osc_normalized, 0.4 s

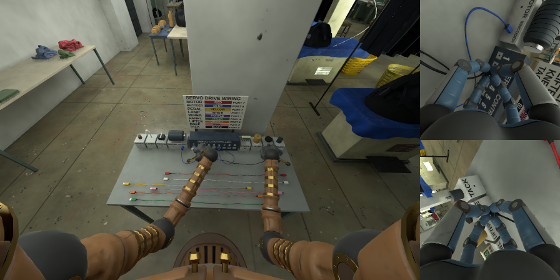R 706 -449 104, 55 -39 -74, 3 90 -44, 13, tips 0 -14 175, 17 -4 175, -4 19 175, -11 0 173. L 724 80 105, 60 30 -74, 10 89 45, 12, tips 0 14 174, 17 5 176, -4 -17 176, -12 0 173. Base. Head 0 50. Camera 113 -1 973, 64 0 -77, 0 -100 0

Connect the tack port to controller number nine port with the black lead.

[0.019, -0.233, -0.053, -0.007, -0.024, 0.382, 1.00, 0.000, 0.000, 0.000, 0.000, 0.000, 0.000, 0.000, 0.000, 0.000, 0.000, 0.000, 0.000, 0.005, -0.679, -0.046, 0.012, -0.023, -0.338, 1.00, 0.000, 0.000, 0.000, 0.000, 0.000, 0.000, 0.000, 0.000, 0.000, 0.000, 0.000, 0.000, 0.000, 0.000, 0.000, 0.000, 0.000]
